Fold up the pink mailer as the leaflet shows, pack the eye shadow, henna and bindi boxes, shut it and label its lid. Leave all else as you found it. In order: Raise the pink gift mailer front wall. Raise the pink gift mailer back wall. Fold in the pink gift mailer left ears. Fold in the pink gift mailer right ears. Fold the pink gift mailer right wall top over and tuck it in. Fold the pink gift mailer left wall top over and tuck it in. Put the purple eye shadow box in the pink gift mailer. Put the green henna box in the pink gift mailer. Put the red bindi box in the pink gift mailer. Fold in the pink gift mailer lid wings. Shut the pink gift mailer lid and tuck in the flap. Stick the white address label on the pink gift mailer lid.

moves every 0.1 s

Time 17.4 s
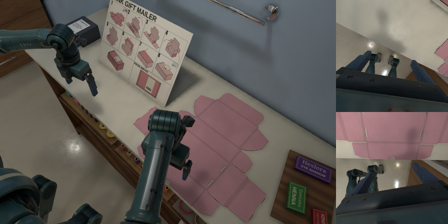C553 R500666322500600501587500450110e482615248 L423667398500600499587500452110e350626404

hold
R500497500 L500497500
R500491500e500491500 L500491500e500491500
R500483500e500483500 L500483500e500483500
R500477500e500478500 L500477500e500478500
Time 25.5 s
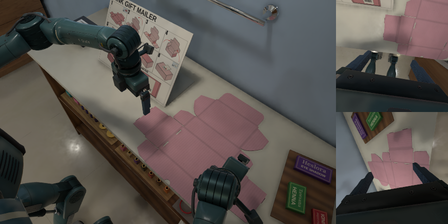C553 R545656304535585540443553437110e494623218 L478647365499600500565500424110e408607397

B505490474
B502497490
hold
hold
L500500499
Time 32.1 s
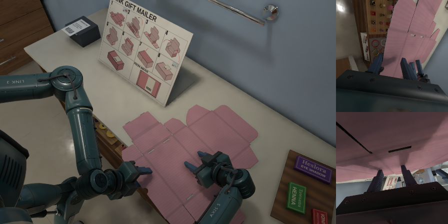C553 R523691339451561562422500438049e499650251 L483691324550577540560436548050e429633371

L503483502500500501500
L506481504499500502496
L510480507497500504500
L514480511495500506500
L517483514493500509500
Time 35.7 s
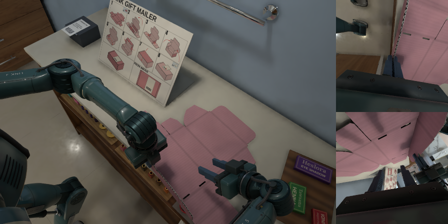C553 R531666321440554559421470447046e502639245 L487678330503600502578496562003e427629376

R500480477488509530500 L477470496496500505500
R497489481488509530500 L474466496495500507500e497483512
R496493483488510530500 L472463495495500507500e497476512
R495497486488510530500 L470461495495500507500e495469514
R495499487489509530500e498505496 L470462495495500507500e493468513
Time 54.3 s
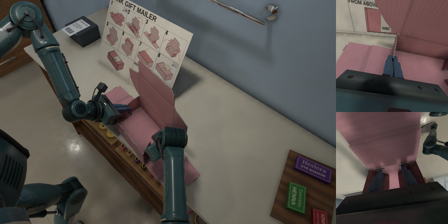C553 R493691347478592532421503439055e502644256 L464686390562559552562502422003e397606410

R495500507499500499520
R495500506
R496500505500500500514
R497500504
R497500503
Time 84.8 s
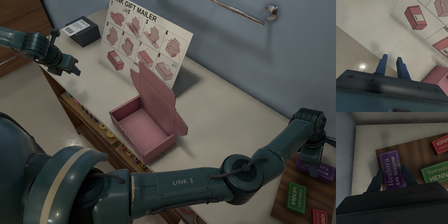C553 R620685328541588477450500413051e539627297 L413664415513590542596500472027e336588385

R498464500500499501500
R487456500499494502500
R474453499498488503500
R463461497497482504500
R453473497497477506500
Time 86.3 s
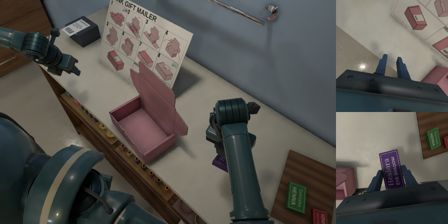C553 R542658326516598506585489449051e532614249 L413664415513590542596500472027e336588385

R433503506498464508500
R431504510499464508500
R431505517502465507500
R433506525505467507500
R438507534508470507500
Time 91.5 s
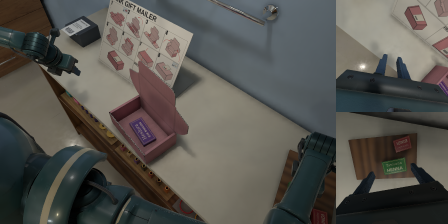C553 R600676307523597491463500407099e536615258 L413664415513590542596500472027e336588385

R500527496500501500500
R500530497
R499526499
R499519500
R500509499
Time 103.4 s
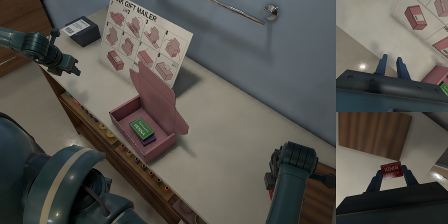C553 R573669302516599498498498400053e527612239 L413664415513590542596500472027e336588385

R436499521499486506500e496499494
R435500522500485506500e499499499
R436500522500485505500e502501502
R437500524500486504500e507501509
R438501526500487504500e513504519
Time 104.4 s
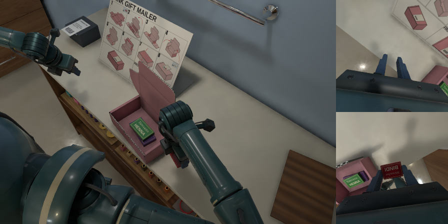C553 R508668331507600503547500412053e538615263 L413664415513590542596500472027e336588385

R453499545503490497500
R457501549504492495500
R462504552505493494500
R464515550505493494500
R469525544505494494500e479514560
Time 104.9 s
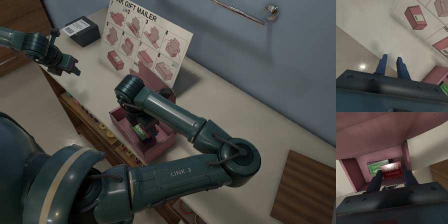C553 R485671358515598511560500420053e536623308 L413664415513590542596500472027e336588385

R479530529504496496500e484512537
R490529514
R497522504501499500500
R500514501500499500512
R500506500
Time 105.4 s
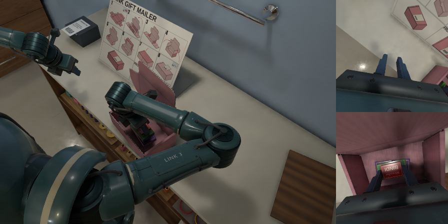C553 R479684367519597515563500422058e531628318 L413664415513590542596500472027e336588385

hold
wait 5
R501500500
hold
hold
hold
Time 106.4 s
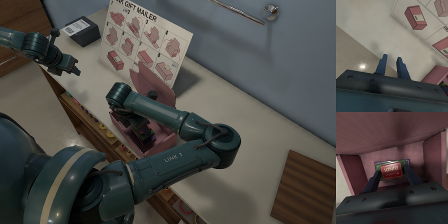C553 R479684366519597515563500423065e532628318 L413664415513590542596500472027e336588385

R500473500
R500448500
R500448500
R501463500
R500481500
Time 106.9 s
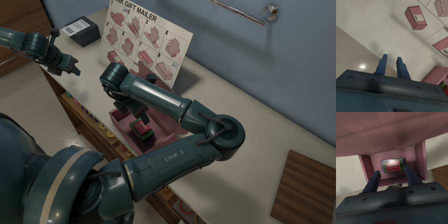C553 R479665366518597516563500423065e532620319 L413664415513590542596500472027e336588385

R500493500
hold
hold
B500500499
B499502493
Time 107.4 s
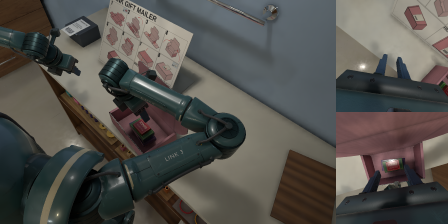C553 R479663366518597515563500422065e532619319 L413664415513590542596500472027e336588385

B499505482
B498509468
B497513456
B496516446
B496517438
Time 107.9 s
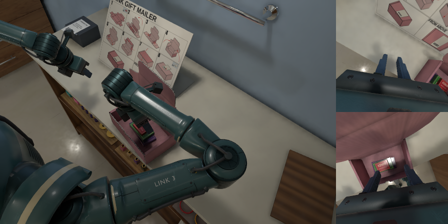C553 R484663354521597512550500414065e529619302 L426664412519590540590500457027e344588393

B496519431
B495521427
B495521426
B495521426
B496520430
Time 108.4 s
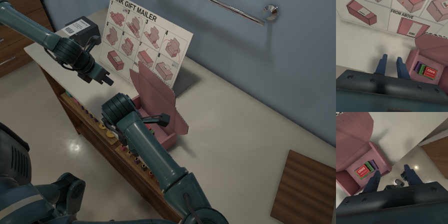C553 R488663331523597506525500403065e517619269 L449664403529590533575500434027e364588407

B496518436
B497516444
B497513454
B498510465
B498506477
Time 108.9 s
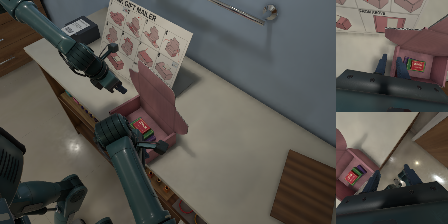C553 R487663316524597502507500400065e503619248 L461664394535590527562500422027e381588414

B499502490
hold
hold
hold
hold
hold
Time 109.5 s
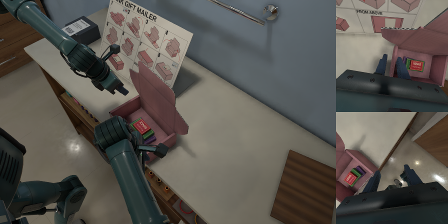C553 R487663315524597502506500400065e502619246 L462664393535590527561500421027e382588414

R505500502503504507481 L495499501493496501474
R510500504506508515500 L489498503484491502500
R514499506509512521500 L486497505477487503500
R516499508511514525500 L484496505473485504500
R517498509513515527500 L484496505471484504500
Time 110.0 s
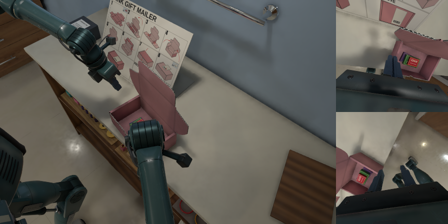C553 R493663318495599512487512402046e500622238 L456662395529596502575479437000e372593419

R517497509513515528500 L486496506471483504500
R517496510512515528500 L488496507472482504500
R518496510512515527500 L490496507472482504500
R518495510512515527500 L492496507471482504500
R519495511512514527500 L494496508472482504500
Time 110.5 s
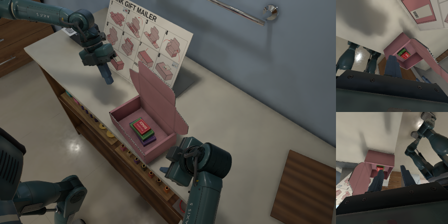C553 R502660323455579542451517414046e498628232 L450660398529587460591462483000e360604424

R520494512513514527500 L496496509472482505500
R522493513513514528500 L498497510472482505500
R524493515513514527500 L500497511473482504500e490513501
R525494520513513526500e501516517 L503496512472482504500
R518494533512509521500 L507495514472482504500
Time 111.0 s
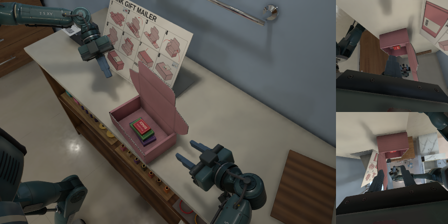C553 R515656331439536571425504434046e498637238 L449657404542560432591474533000e354612425

R506496547511504514500 L513496517471483503500
R487499553507501508500 L523497521471485501500
R473499551504501503500 L532496524472487499500
R472499541 L534496520479491497500
R478499528500500500460 L529498515487496496500
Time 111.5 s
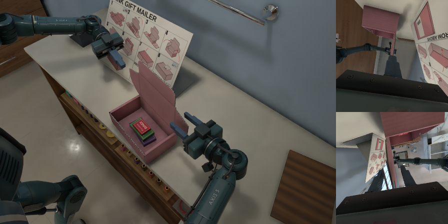C553 R509655356438517577422500437046e498644255 L462655416560523424578499562000e365624424

R488499514500500500460 L517499507494499497500
R495500505500500500460
R499500500500500500465
hold
hold
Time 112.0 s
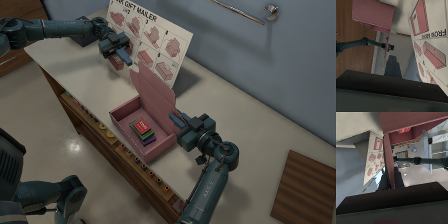C553 R506655360438517576422500437008e498644257 L467655417562517423578500563000e370627423

hold
hold
R499500500
R498500499
R497500498
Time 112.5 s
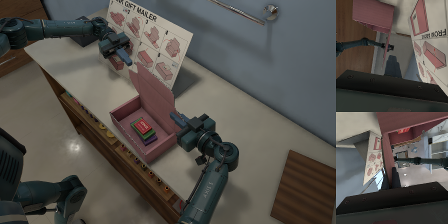C553 R506655360438517577422500437002e498644256 L467655417562517423578500563000e370627423

R497500498
hold
hold
hold
L513500482
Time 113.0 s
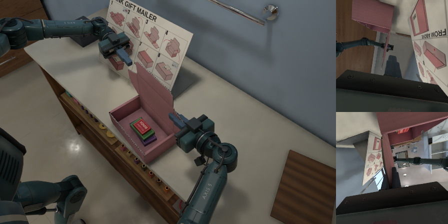C553 R505655359438517577422500437002e498645255 L467655417562517423578500563000e370627423

L522500466500500500510
L514500470500500500506
L499500486500499500513
L493500494
L495500495500500500523
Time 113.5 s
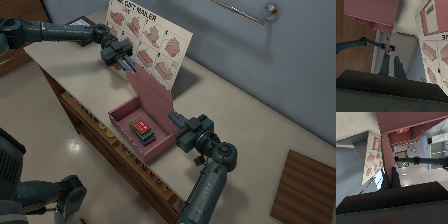C553 R505655359438517576423500437002e498645255 L471655406562517424577500563018e369627423

L497500492
L498500489500500500516e495497501
L501500487e498496501
L504500485500501500510
L506500485
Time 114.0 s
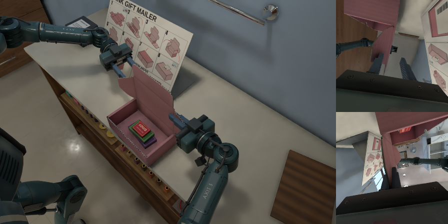C553 R505655359437517576423499436002e498645256 L471655400562517423578500563047e367626423

L508500485500500500506
L509500483
L508500483500500500497
L509500484
L511500486500499500490
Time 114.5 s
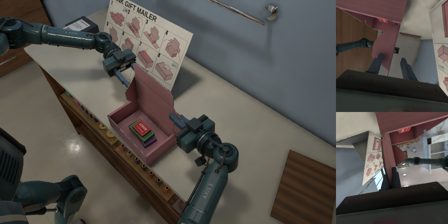C553 R505655359437517576423499436002e498644256 L475655392562517423578500563045e369627423

L512500488
L512500491500500500485
L512500495
L511500497500500500481
L507500498
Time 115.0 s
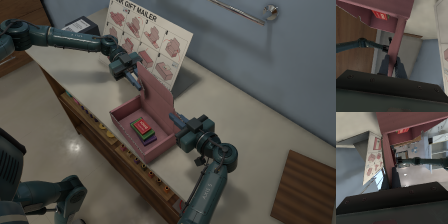C553 R505655359438517577422499437002e498645255 L481655389561517423578500562013e375627421

L504500498500499500483
hold
L502500500
L502500501500499500500
hold
hold
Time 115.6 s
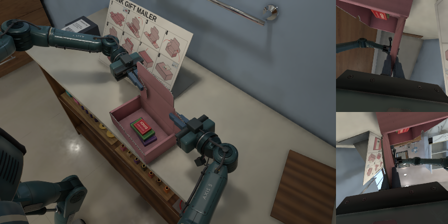C553 R505655359438517577422499437002e498645255 L482655388561518423578500562007e376628421

R499500501500499499527
hold
hold
hold
hold
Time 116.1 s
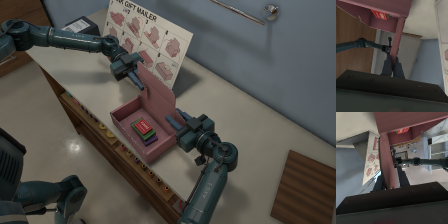C553 R505655359438518576423500437029e498644256 L482655388562517423578500563007e376628421

hold
R501500497
R506500487
R511501476
R515501471
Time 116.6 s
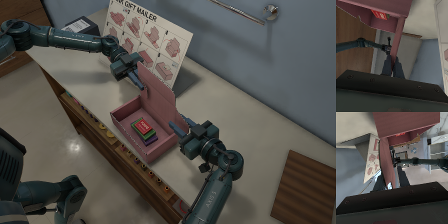C553 R508655352438518576422500437029e498644252 L482655388562517423578500563007e376628421

R515500473
R504500479e499495483
R490500486
R483500492
R482500496
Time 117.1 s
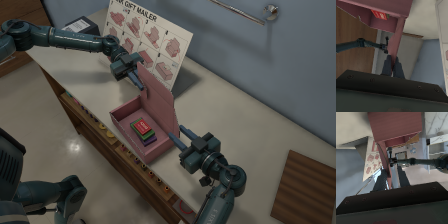C553 R507655344438518577422500437030e497643242 L482655388561518422579500562007e376627421

R482500499
R483500502
R484500505
R485500507501500501481
R488500511
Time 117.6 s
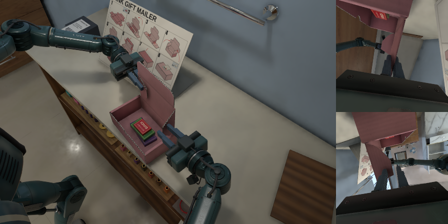C553 R498655346438517577422500437021e496644239 L482655388561518423578500562007e376627421

R491500515
R492500516
R493500514500500498489 L500500499501499499500
R493503506504500493500 L496500496505500494500
R493507499510500488500 L492501492510500488500
